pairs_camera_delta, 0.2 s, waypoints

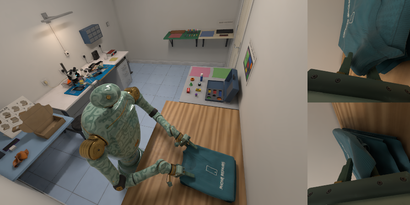R 246 490 937, 92 37 10, -31 57 76, 32. L 305 347 1066, 79 60 -12, -32 57 76, 32. Base. Camera 1884, -14 -73 -67

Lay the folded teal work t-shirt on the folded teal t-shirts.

R: position x=+5 y=-1 z=-1 rotation rx=+0.1 ry=-0.1 rz=+0.0 grip=+1 | L: position x=+1 y=+0 z=-1 | base forward=+0 left=+0 turn_left=+0.0
